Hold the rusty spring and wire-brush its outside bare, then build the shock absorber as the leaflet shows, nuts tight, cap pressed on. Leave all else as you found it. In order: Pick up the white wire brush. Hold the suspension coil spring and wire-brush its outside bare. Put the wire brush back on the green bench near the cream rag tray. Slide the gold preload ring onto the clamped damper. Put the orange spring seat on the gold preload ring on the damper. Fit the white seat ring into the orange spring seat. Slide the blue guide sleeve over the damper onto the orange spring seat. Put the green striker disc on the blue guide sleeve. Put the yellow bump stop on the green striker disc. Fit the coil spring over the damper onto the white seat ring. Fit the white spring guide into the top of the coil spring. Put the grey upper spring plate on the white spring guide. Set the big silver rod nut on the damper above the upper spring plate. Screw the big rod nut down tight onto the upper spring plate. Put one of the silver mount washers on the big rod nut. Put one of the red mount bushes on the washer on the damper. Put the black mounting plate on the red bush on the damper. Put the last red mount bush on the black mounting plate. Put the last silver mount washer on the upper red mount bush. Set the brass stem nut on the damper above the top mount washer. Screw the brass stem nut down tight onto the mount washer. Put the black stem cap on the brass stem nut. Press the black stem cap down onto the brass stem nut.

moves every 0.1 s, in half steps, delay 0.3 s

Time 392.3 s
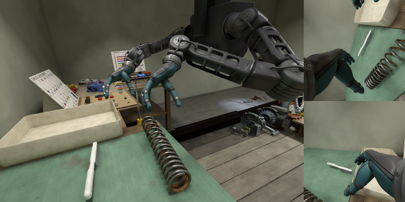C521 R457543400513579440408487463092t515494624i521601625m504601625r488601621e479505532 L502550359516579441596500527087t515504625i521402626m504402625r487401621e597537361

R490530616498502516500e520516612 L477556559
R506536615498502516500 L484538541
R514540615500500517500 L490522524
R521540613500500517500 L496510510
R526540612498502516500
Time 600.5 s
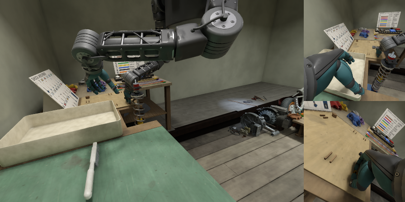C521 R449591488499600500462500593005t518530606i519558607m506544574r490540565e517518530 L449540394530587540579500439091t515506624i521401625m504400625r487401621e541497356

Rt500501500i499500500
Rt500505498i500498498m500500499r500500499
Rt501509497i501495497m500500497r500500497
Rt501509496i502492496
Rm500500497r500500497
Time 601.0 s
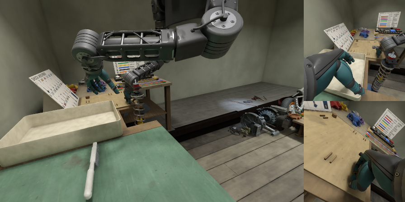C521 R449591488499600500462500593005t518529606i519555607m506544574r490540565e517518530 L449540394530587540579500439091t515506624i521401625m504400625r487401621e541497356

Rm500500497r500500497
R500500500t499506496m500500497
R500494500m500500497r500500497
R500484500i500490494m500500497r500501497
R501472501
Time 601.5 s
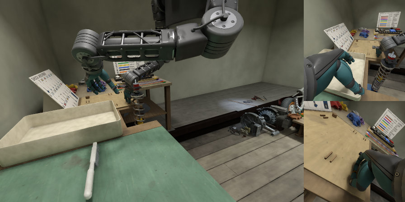C521 R450591488500600500462500593002t519533606i520556608m506544569r490540561e517518530 L449540394530587540579500439091t515506624i521401625m504400625r487401621e541497356

R500468500m500500497r500501498
R500470500e498498510
R500476500e497498508
Rm500501498r500501499e499498504
hold
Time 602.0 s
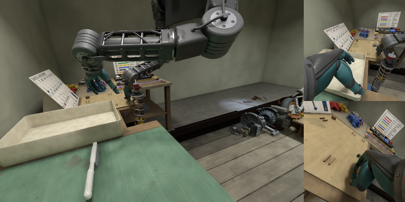C521 R450585488500600500462500593002t518533607i518557608m506544565r490541557e518518531 L449540394530587540579500439091t515506624i521401625m504400625r487401621e541497356

hold
Rr499501499
R500498497500498500500
R500496494500492497500
R500492492500480492500
R499486484502466487500
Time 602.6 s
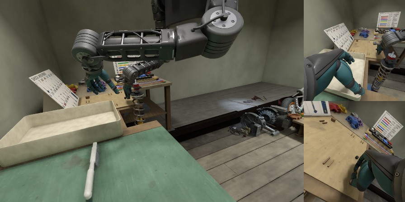C521 R450583488500600500462500593002t518533607i518557608m506545563r490543556e518517532 L449540394530587540579500439091t515506624i521401625m504400625r487401621e541496356

R499484479502456484500
R499480476500452483500
R499480476502450482500
R499480476502450482500e467494524
R497480475502450482500
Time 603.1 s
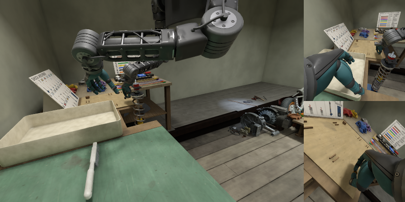C521 R450580485508600502442503581002t518533607i518557608m506545563r489543555e515517535 L449540394530587540579500439091t515506624i521401625m504400625r487401621e541496356

R497480475502448482500
R500480472500448480500
R500480475500450480500
R500480475502450482500
R500480475502450482500
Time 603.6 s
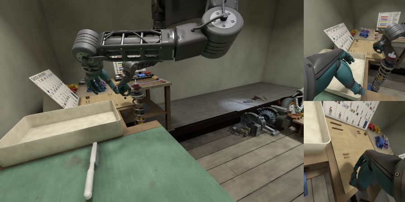C521 R450574477523596512410516541002t518533607i518557608m506545563r489543555e505515541 L449540394530587540579500439091t515506624i521401625m504400625r487401621e541496356

R499480473502450482500e460490505
R499480473502450482500e459490504
R500478475500450480500
R502480473500450480500
R502480473502448482500t498505496
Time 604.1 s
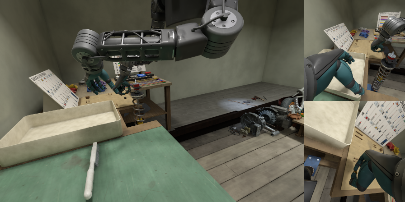C521 R450569471530591527405532497002t518533607i518557608m506545563r489543555e495513542 L449540394530587540579500439091t515506624i521401625m504400625r487401621e541496356

R502480473502448482500
R502480473502450482500
R502480473502450482500
R502480473500450480500
R503480475500450480500
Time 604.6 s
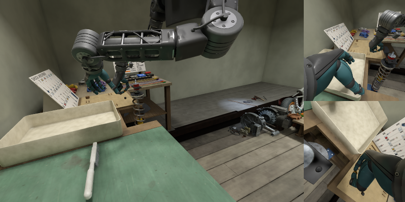C521 R451563464529586543425548455002t517533607i518557608m506545563r489543555e486511539 L449540394530587540579500439091t515506624i521401625m504400625r487401621e541496356

R503480475500450483500
R505480476500450483500
R506478475500448483500
R506478475500448483500
R507478476500450483500
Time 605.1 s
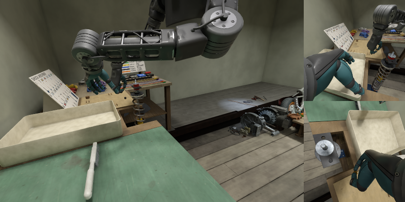C521 R451558458520581554458558430002t517533607i518557608m506545563r489543555e479508534 L449540394530587540579500439091t515506624i521401625m504400625r487401621e541496356

R507480479499450482500
R507480479497448483500
R510480479496448484500
R510478479496450484500t500504497i502489493
R510478479496450484500
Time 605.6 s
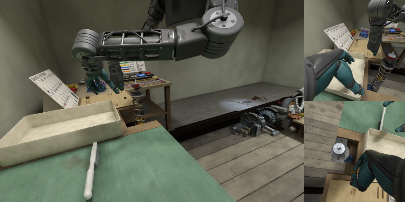C521 R452551451503580561510560421002t517533607i518557608m506545563r489543555e470504525 L449540394530587540579500439091t515506624i521401625m504400625r487401621e541497356

R510478479496448484500
R510478482496448484500e478482477
R511478483494448486500e466472483
R511476483493450484500i503488492e465468484
R513478485493450484500e463464483
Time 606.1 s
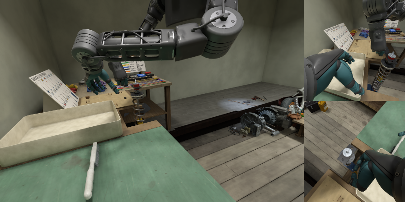C521 R454546446487582555551553432002t517533607i518557608m506545563r489543555e466501520 L449540394530587540579500439091t515506624i521401625m504400625r487401621e541496356

R513480485493450484500e461458483
R513480487493450484500e466460483
R513480490493450484500e471464481
R516482490493450482500e475468483
R516484493493450482500e476466484
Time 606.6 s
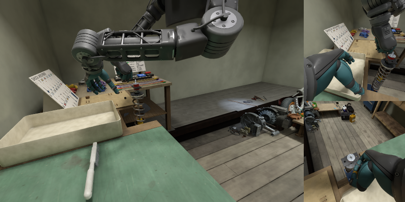C521 R457540441475588541583541463002t518533607i518556608m506545563r489543555e456492515 L449540394530587540579500439091t515506624i521401625m504400625r487401621e541496356

R516486496493450482500e480468486
R517488500492450480500e480468488
R521490504492452480500e482472493
R523492509493452479500e483472494
R525496514492452477500e486476497
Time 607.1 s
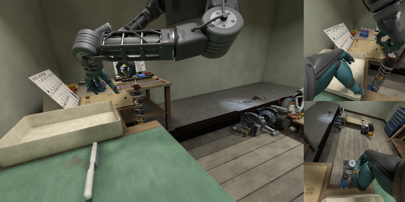C521 R462536438475595520597523509002t518533607i518556608m506545563r489543555e449481510 L449540394530587540579500439091t515506624i521401625m504400625r487401621e541496356

R527498516492452474500e486474497
R525502517493454476500e489478497
R524508516495458480500e497492497
R520518512496470484500
R511526506497484491500
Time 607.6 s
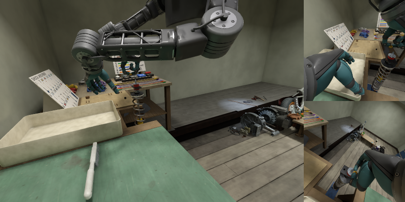C521 R469534440491599504586506551002t518533607i519556608m506545563r489543555e445474509 L449540394530587540579500439091t515506624i521401625m504400625r487401621e541496356

R503524503499492496500
R501512501
hold
hold
hold
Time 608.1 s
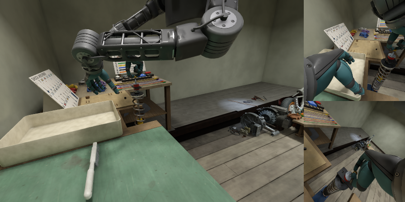C521 R473539442500600500574500567002t518533607i519556608m506545563r489543555e446476508 L449540394530587540579500439091t515506624i521401625m504400625r487401621e541496356

R499502501
R497506503
hold
hold
hold
R500504500
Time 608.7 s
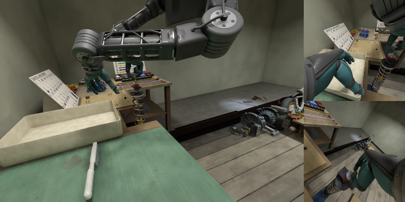C521 R473540443500600500574500567002t518533607i519556608m506545563r489543555e446476509 L449540394530587540579500439091t515506624i521401625m504400625r487401621e541496356

R500508500
R501510501
R501508501
R500506500
hold
hold
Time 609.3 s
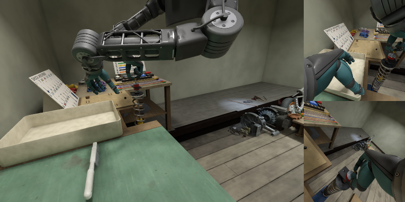C521 R473542443500600500574500567002t518533607i519556608m506545563r489543555e446477509 L449540394530587540579500439091t515506624i521401625m504400625r487401621e541496356

hold
R500506500
R500512500
R500516500
R500514500
R500508500
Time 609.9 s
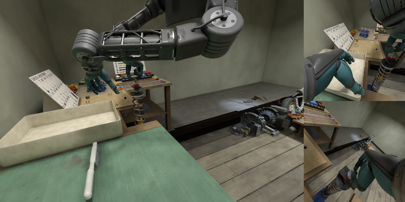C521 R473543443500600500574500567002t518533607i519556608m506545563r489543555e447478508 L449540394530587540579500439091t515506624i521401625m504400625r487401621e541496356

hold
hold
R500502497500526500500
R501504496499554501500
R501504496499580501500e501516561
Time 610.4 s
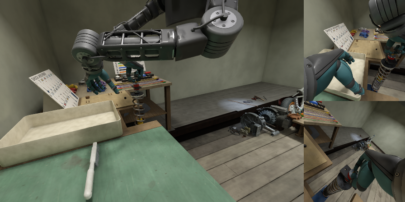C521 R473545443500600500574500567002t518533607i519556608m506545563r489543555e447478508 L449540394530587540579500439091t515506624i521401625m504400625r487401621e541496356

R503504494500600500500
R503504494499610499500
R501504493499612499500
R500504494500614500500e520508598
R500504494500612500500
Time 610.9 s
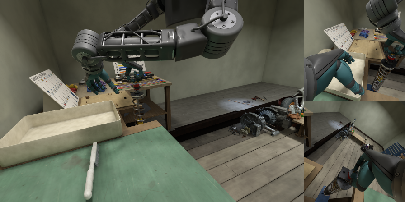C521 R473546442499600500598501518002t518533607i519556608m506545563r489543555e448482521 L449540394530587540579500439091t515506624i521401625m504400625r487401621e541497356

R500504494497608500500t497505496i502489493
R500504494497604500500e554530573
R499504496499600499500
R501504496499598499500e565544543
R500504494499600501500i498491495
